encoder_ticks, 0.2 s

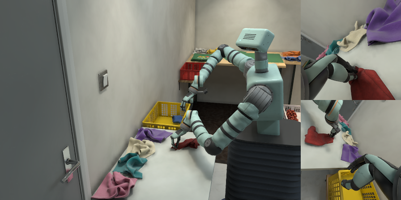R joints 100 76 -114 120 67 -24 45, 462 -194 243, 0 0 -100, 71 70 0, 31, tips 13 17 104, 18 61 105, 3 61 105. L joints 40 18 -49 96 49 -137 146, 477 96 125, 2 1 -100, -74 -67 -2, 0, tips 14 -34 105, 20 -44 106, 5 -39 106. Torso joints 237. Base. Camera 153 1553 997, 29 -89 -36, -96 -29 -3
3181,2909,746,3408,2811,1773,2560,31,13,17,104,18,61,105,3,61,105,2508,2248,1489,3146,2609,486,3712,0,14,-34,105,20,-44,106,5,-39,106,237,0,0,2048

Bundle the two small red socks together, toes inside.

3182,2908,745,3407,2813,1774,2558,31,12,17,105,17,61,105,4,60,105,2509,2249,1486,3142,2607,492,3712,0,15,-57,94,16,-29,99,5,-32,101,237,0,0,2048
